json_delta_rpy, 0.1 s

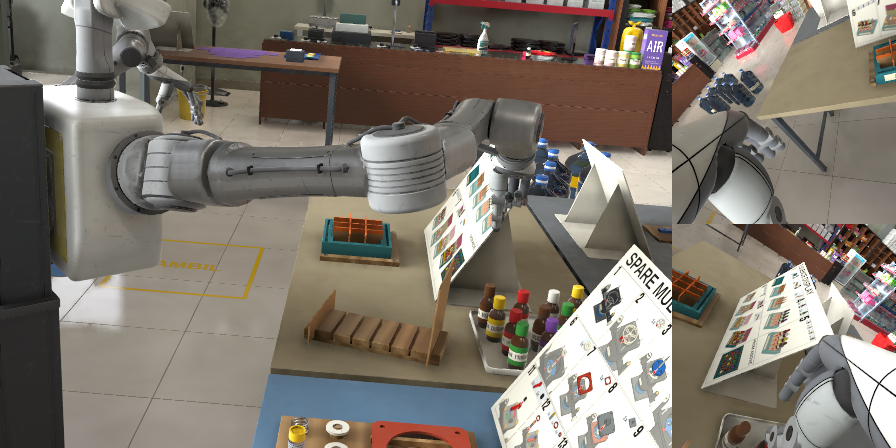R 649 -410 235, 2 6 -100, 86 51 5, 17, tips 15 27 134, 16 74 135, 7 47 80, -11 43 71. L 453 499 247, 0 0 -100, -100 0 0, 104, tips 9 10 133, 25 -112 135, 7 -113 135, -11 -113 131. Base. Camera -430 -1271 655, 60 74 -32, 79 -61 7

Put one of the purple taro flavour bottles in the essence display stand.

{"right": {"position": {"x": 1.0, "y": -20.6, "z": -7.4}, "rotation": {"roll": -0.2, "pitch": 0.2, "yaw": -3.9}}}
